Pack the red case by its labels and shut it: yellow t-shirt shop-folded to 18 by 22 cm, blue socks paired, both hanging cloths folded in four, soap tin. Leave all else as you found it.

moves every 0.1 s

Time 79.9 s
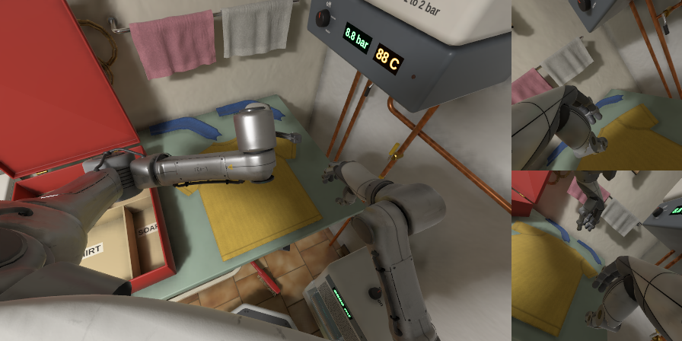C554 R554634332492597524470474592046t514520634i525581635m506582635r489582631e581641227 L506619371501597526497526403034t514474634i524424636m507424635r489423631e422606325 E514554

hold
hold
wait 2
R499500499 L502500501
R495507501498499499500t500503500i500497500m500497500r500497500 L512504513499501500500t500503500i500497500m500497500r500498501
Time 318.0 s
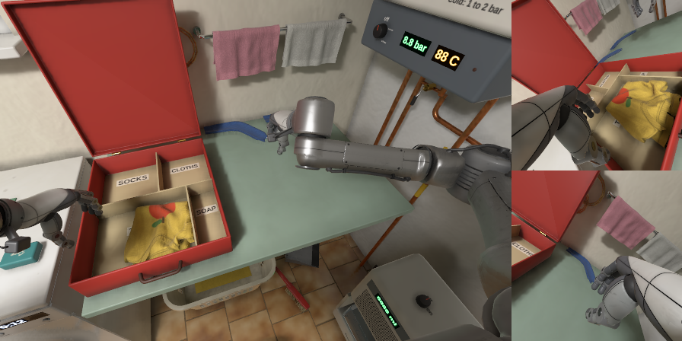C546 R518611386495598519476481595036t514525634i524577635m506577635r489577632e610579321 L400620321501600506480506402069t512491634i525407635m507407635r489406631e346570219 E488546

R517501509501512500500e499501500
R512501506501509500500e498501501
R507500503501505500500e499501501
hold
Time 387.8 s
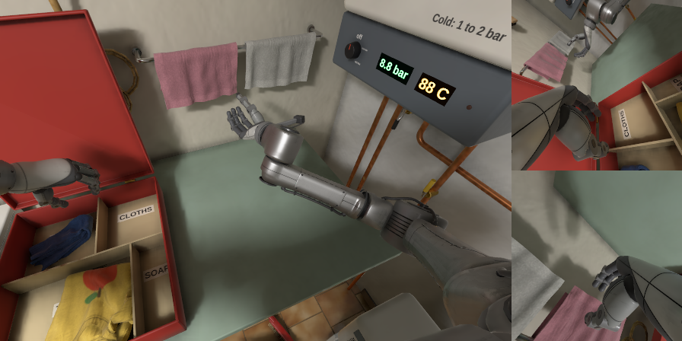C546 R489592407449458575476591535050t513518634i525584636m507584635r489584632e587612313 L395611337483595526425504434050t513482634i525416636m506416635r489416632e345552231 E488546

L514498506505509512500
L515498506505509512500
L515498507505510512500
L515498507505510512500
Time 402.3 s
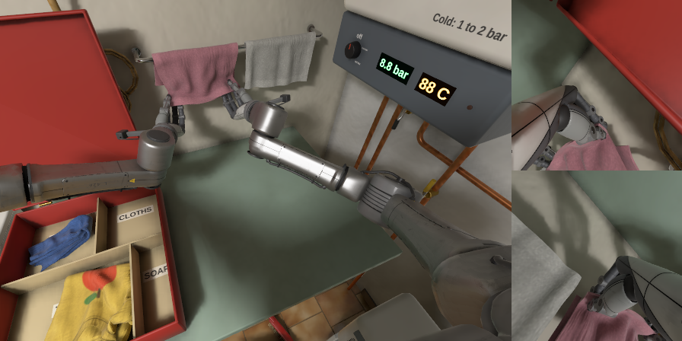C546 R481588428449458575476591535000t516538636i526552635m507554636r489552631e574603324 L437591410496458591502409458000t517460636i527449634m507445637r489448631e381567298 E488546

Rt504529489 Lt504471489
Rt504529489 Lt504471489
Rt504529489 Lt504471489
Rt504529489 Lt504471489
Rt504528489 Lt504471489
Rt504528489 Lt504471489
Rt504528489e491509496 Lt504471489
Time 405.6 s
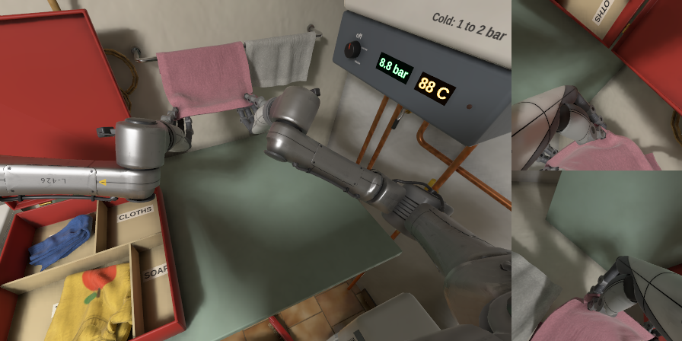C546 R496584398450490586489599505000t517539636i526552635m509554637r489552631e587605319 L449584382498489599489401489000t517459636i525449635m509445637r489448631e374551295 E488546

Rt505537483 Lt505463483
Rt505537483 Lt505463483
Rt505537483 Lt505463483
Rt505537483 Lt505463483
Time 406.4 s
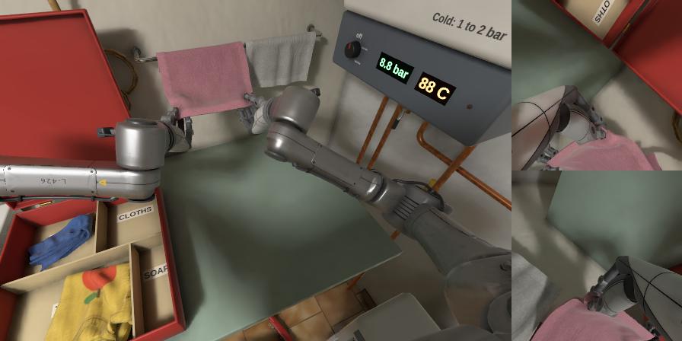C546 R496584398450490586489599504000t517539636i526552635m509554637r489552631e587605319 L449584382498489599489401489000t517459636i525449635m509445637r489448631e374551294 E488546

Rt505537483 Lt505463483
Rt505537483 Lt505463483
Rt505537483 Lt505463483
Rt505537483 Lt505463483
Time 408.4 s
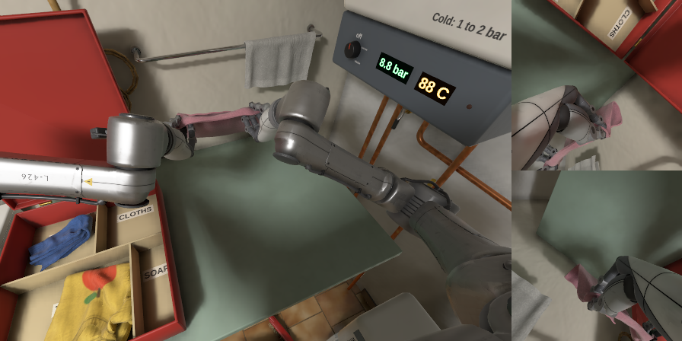C546 R500584386451505587494599491000t517539636i526552635m509554637r489552631e590603319 L454584371499502600484401502000t517459636i525449635m509445637r489448631e373546294 E488546

R508500480492502497500t505537483 L507499483492502497500t505463483
R508500480491503497500t505537483e497497505 L507500484491503497500t505463483
R508501482491503497500t505537483e495498505 L508500485491503497500t505463483
R508502484491503497500t505537483 L507502487491503497500t505463483
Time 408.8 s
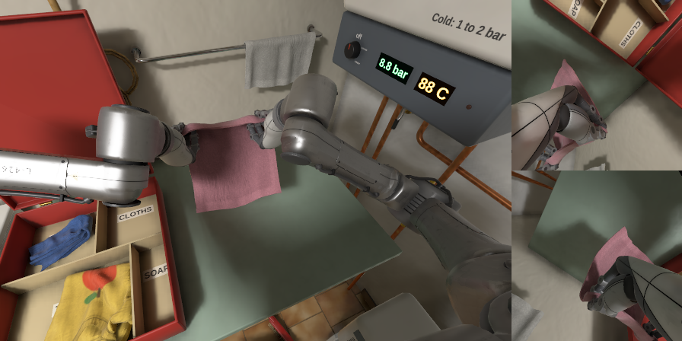C546 R504585378454517587497598479000t517539636i526552635m509554637r489552631e590601320 L457585365503515599480403515000t517459636i525449635m509445637r489448631e373541294 E488546

R507502486492503498500t505537483 L507503489491503497500t505463483
R506502488493502498500t505537483e502494503 L506502491493502498500t505463483
R504502491495501499500t505537483e504492503 L505501493495502499500t505463483
R502500495t505537483e503494502 Lt505463483
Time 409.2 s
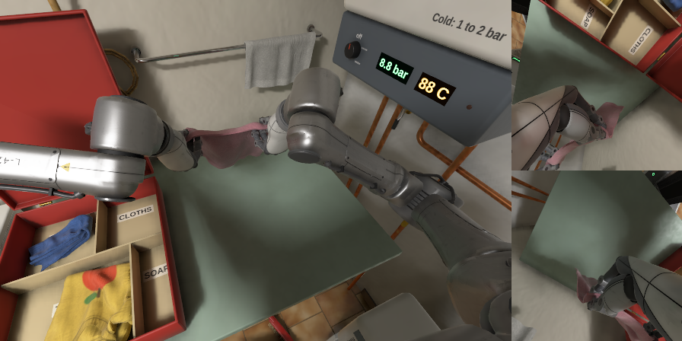C546 R506587373458527586499595470000t517539636i526552635m509554637r489552631e591599321 L459587361507525597478406526000t517459636i525449635m509445637r489448631e373539293 E488546

R501499498499501500500t505537483 L501500498t505463483
Rt505537483 Lt505463483
Rt505537483 Lt505463483
Rt505537483 Lt505463483
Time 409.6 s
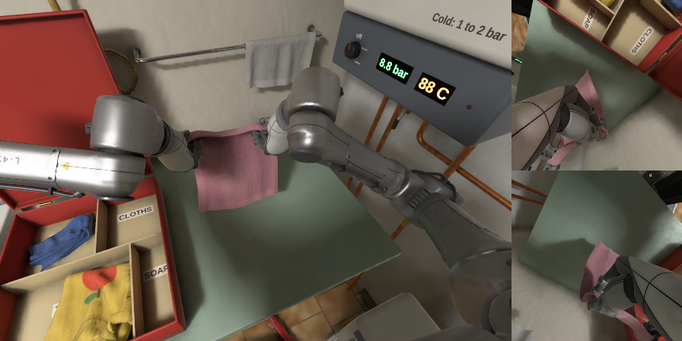C546 R507587373458528587499595469000t517539636i526552635m509554637r489552631e591599322 L460587361507525596478406526000t517459636i525449635m509445637r489448631e373539293 E488546

Rt505537483 Lt505463483
Rt505537483 Lt505463483
Rt505537483 Lt505463483
Rt505537483 Lt505463483
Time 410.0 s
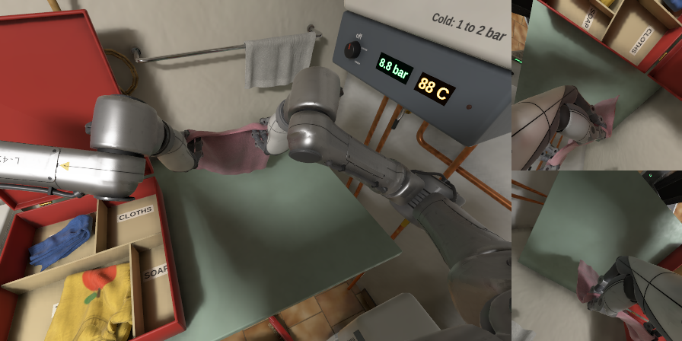C546 R506587373458528587499595469000t517539636i526552635m509554637r489552631e591599322 L460587361507525596478406526000t517459636i525449635m509445637r489448631e373539293 E488546

Rt505537483 Lt505463483
Rt505537483 Lt505463483
Rt505537483 Lt505463483
Rt505537483 Lt505463483
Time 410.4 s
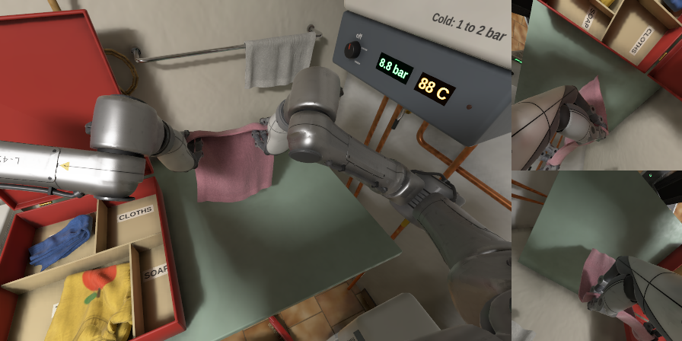C546 R506587373458528587499595469000t517539636i526552635m509554637r489552631e591599322 L460587361507525596478406526000t517459636i525449635m509445637r489448631e373539293 E488546

Rt505537483 Lt505463483
Rt505537483 Lt505463483
Rt505537483 Lt505463483
Rt505537483 Lt505463483
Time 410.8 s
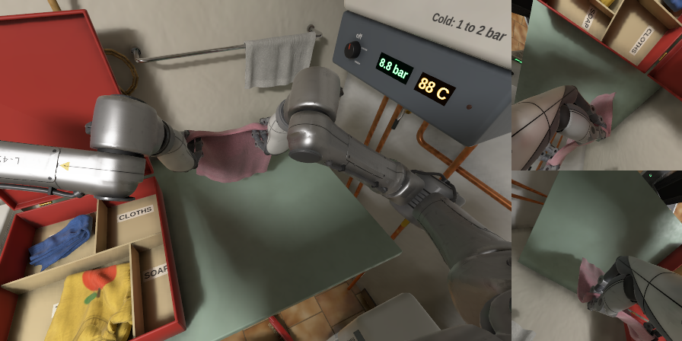C546 R507587373458528587499595469000t517539636i526552635m509554637r489552631e591599322 L460587361507525596478406526000t517459636i525449635m509445637r489448631e373539293 E488546

Rt505537483 Lt505463483
Rt505537483 Lt505463483
Rt505537483 Lt505463483
Rt505537483 Lt505463483
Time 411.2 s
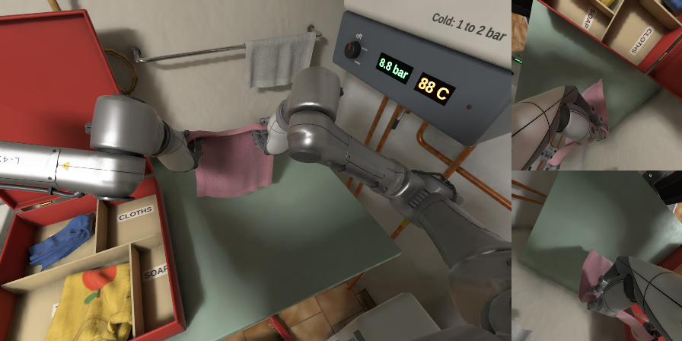C546 R507587373458528587499595469000t517539636i526552635m509554637r489552631e591599322 L460587361507525596478406526000t517459636i525449635m509445637r489448631e373539293 E488546

Rt505537483 Lt505463483
Rt505537483 Lt505463483
Rt505537483 Lt505463483
Rt505537483 Lt505463483
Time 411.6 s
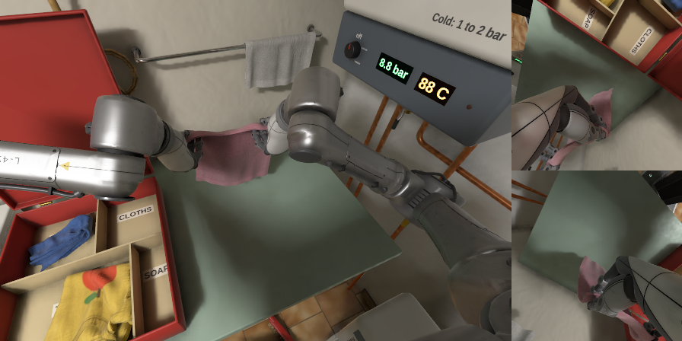C546 R507587373458528587499595469000t517539636i526552635m509554637r489552631e591599322 L460587361507525596478406526000t517459636i525449635m509445637r489448631e373539293 E488546

Rt505537483 Lt505463483
Rt505537483 Lt505463483
Rt505537483 Lt505463483
Rt505537483 Lt505463483
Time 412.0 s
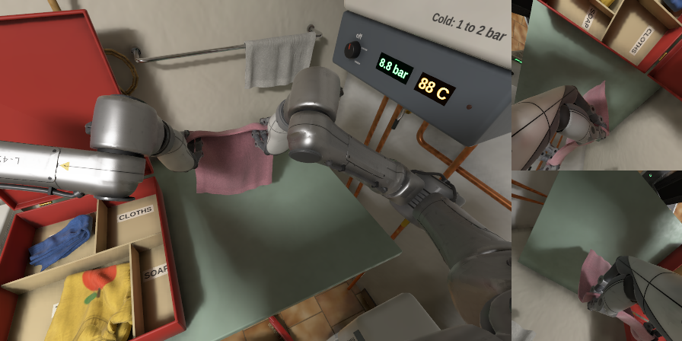C546 R507587373458528587499595469000t517539636i526552635m509554637r489552631e591599322 L460587361507525596478406526000t517459636i525449635m509445637r489448631e373539293 E488546

Rt505537483 Lt505463483
Rt505537483 Lt505463483
Rt505537483 Lt505463483
Rt505537483 Lt505463483
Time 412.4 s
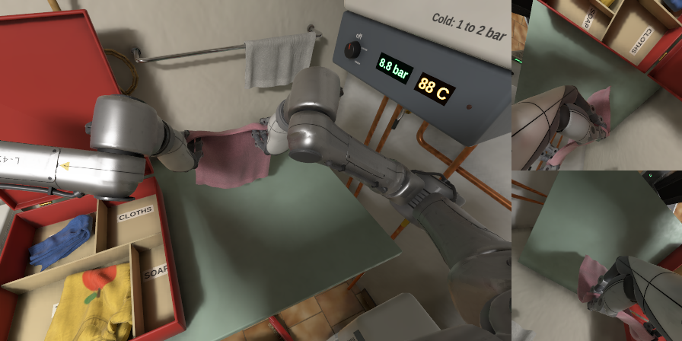C546 R507587373458528587499595469000t517539636i526552635m509554637r489552631e591599322 L460587361507525596478406526000t517459636i525449635m509445637r489448631e373539293 E488546

Rt505537483 Lt505463483
Rt505537483 Lt505463483
Rt505537483 Lt505463483
Rt505537483 Lt505463483
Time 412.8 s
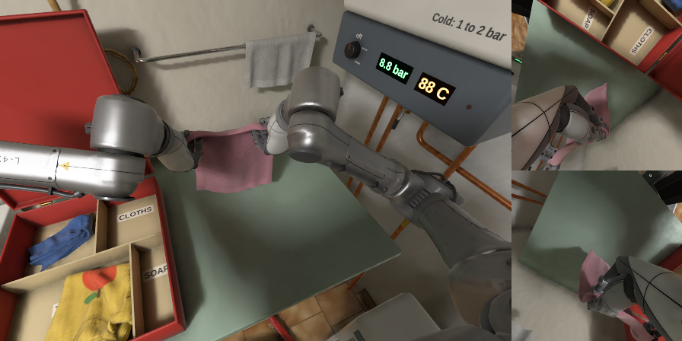C546 R507587373458528587499595469000t517539636i526552635m509554637r489552631e591599322 L460587361507525596478406526000t517459636i525449635m509445637r489448631e373539293 E488546

Rt505537483 Lt505463483
Rt505537483 Lt505463483
Rt505537483 Lt505463483
Rt505537483 Lt505463483
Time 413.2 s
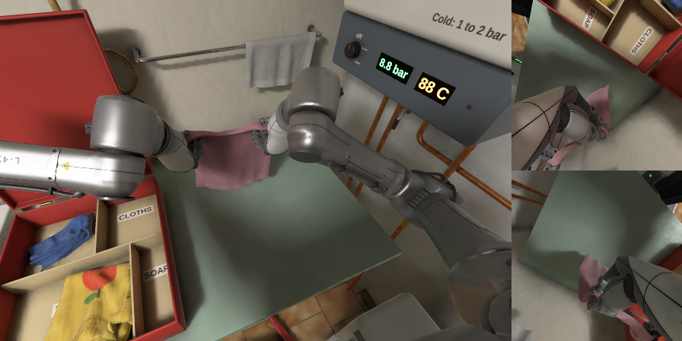C546 R507587373458528587499595469000t517539636i526552635m509554637r489552631e591599322 L460587361507525596478406526000t517459636i525449635m509445637r489448631e373539293 E488546

Rt505537483 Lt505463483
Rt505537483 Lt505463483
Rt505537483 Lt505463483
Rt505537483 Lt505463483
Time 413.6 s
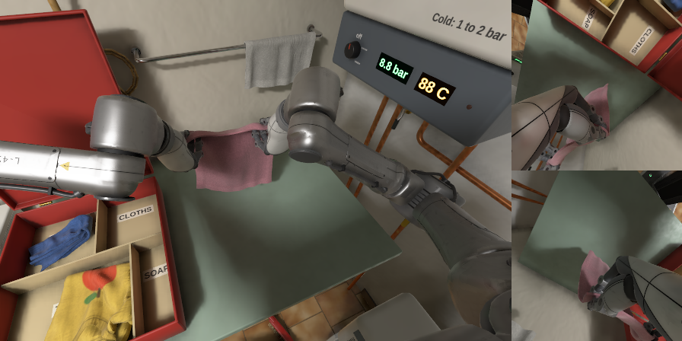C546 R507587373458528587499595469000t517539636i526552635m509554637r489552631e591599322 L460587361507525596478406526000t517459636i525449635m509445637r489448631e373539293 E488546

Rt505537483 Lt505463483
Rt505537483 Lt505463483
Rt505537483 Lt505463483
Rt505537483 Lt505463483
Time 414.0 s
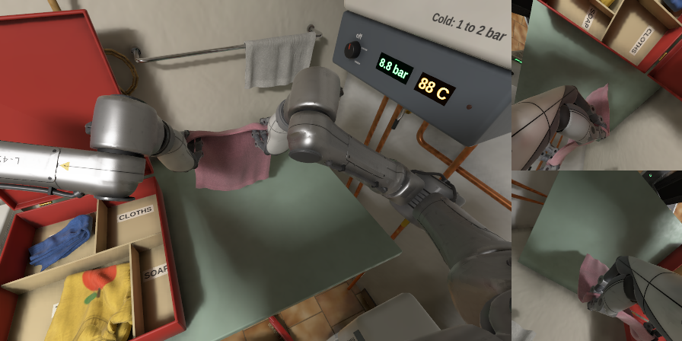C546 R507587373458528587499595469000t517539636i526552635m509555637r489552631e591599322 L460587361507525596478406526000t517459636i525449635m509445637r489448631e373539293 E488546

Rt505537483 Lt505463483
Rt505537483 Lt505463483
Rt505537483 Lt505463483
Rt505537483 Lt505463483
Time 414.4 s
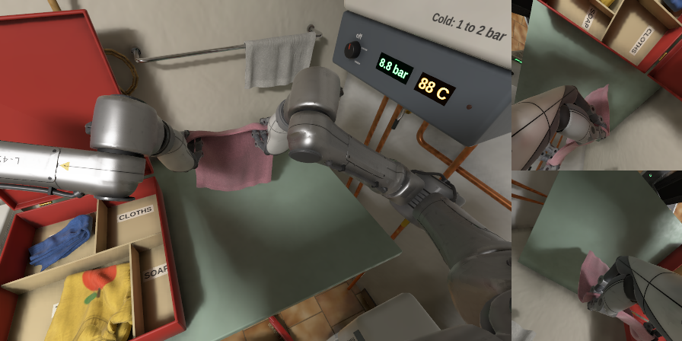C546 R507587373458528587499595469000t517539636i526552635m509555637r489552631e591599322 L460587361507525596478406526000t517459636i525449635m509445637r489448631e373539293 E488546

Rt505537483 Lt505463483
Rt505537483 Lt505463483
Rt505537483 Lt505463483
Rt505537483 Lt505463483
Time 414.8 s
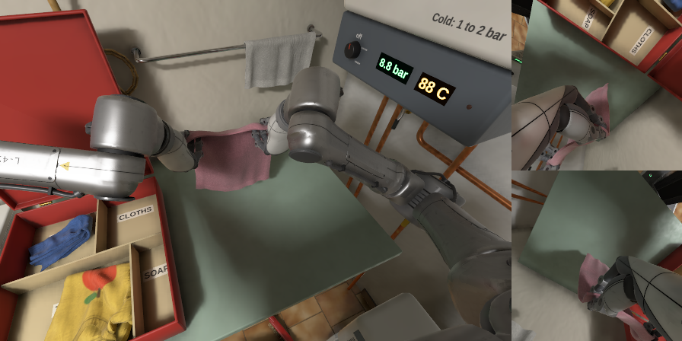C546 R507587373458528587499595469000t517539636i526552635m509555637r489552631e591599322 L460587361507525596478406526000t517459636i525449635m509445637r489448631e373539293 E488546

Rt505537483 Lt505463483
Rt505537483 Lt505463483
Rt505537483 Lt505463483
Rt505537483 Lt505463483
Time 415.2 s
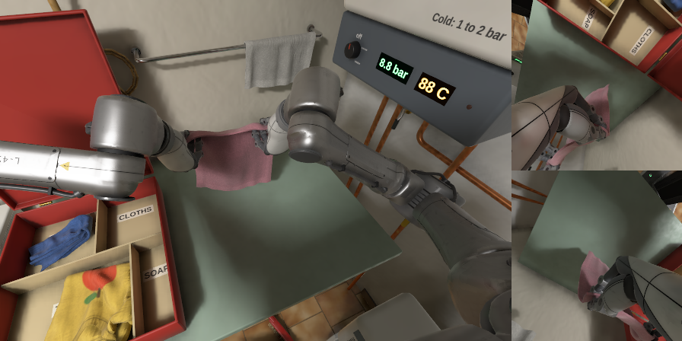C546 R507587373458528587499595469000t517539636i526552635m509555637r489552631e591599322 L460587361507525596478406526000t517459636i525449635m509445637r489448631e373539293 E488546

Rt505537483 Lt505463483
Rt505537483 Lt505463483
Rt505537483 Lt505463483
Rt505537483 Lt505463483
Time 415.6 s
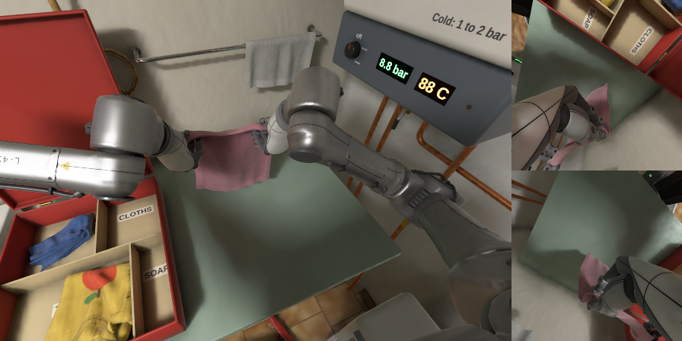C546 R507587373458528587499595469000t517539636i526552635m509555637r489552631e591599322 L460587361507525596478406526000t517459636i525449635m509445637r489448631e373539293 E488546

Rt505537483 Lt505463483
Rt505537483 Lt505463483
Rt505537483 Lt505463483
Rt505537483 Lt505463483
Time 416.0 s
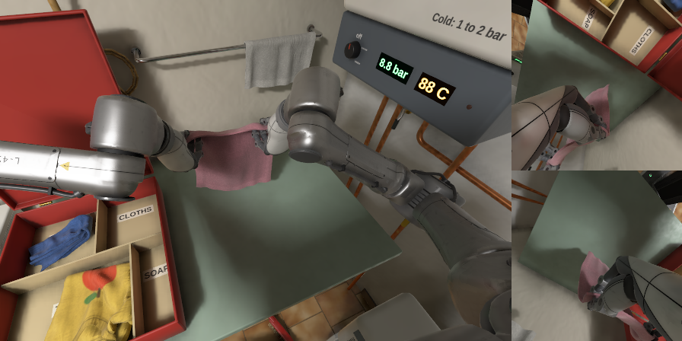C546 R507587373458528587499595469000t517539636i526552635m509555637r489552631e591599322 L460587361507525596478406526000t517459636i525449635m509445637r489448631e373539293 E488546

Rt505537483 Lt505463483
Rt505537483 Lt505463483
Rt505537483 Lt505463483
Rt505537483 Lt505463483
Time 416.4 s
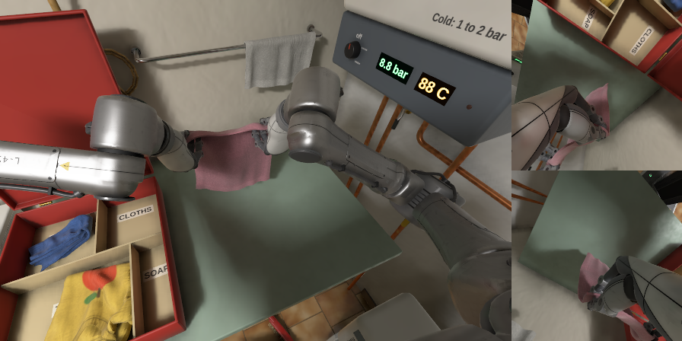C546 R507587373458528587499595469000t517539636i526552635m509555637r489552631e591599322 L460587361507525596478406526000t517459636i525449635m509445637r489448631e373539293 E488546

Rt505537483 Lt505463483
Rt505537483 Lt505463483
Rt505537483 Lt505463483
R500500499t505537483 L500500499t505463483
